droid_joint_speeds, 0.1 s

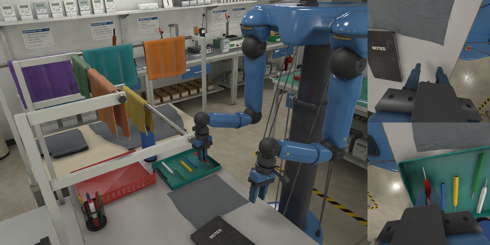R joints 7 -9 116 0 -108 -96, 371 -250 51, 0 -1 -100, 100 -1 0, 13. L joints -15 -9 122 -2 -102 -79, 395 139 82, 18 -1 -98, -98 6 -18, 41. Torso joints 675. Base. Camera 1057 674 834, -48 -76 -45, -83 56 -5

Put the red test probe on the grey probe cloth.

[-0.29, 0.12, -0.06, 0.00, -0.06, 0.29, 0.90, 0.00, 0.00, 0.00, 0.00, 0.00, 0.00, 0.57, 0.000, 0.000, 0.000, 0.00]
